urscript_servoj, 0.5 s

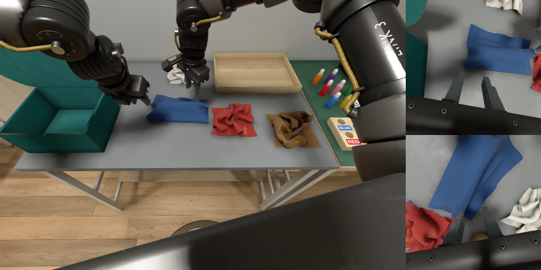R joints 115 7 -124 84 -58 19 50, 613 -100 101, 15 3 -99, 87 46 15, 34. L joints 114 18 -107 112 -65 -5 -18, 550 79 139, 37 -16 -91, -38 -92 0, 34. Torso joints 630. Base. Head -14 55. Camera 120 -18 515, 56 -14 -82, -24 -97 0
servoj([2.0054, 0.1293, -2.1659, 1.4715, -1.0065, 0.3348, 0.8798]) # right
rq_move(176) # right
servoj([1.9947, 0.3096, -1.8699, 1.9463, -1.1327, -0.0787, -0.3218]) # left
rq_move(176) # left
set_torso([0.630])
set_base([0.000, 0.000, 0.0000])
set_head([-0.2435, 0.9610])

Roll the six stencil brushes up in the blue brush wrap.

servoj([2.0011, 0.1426, -2.2076, 1.4753, -0.9869, 0.2837, 0.5091]) # right
servoj([1.9220, 0.2070, -1.9040, 1.7031, -1.0793, -0.1008, -0.4812]) # left
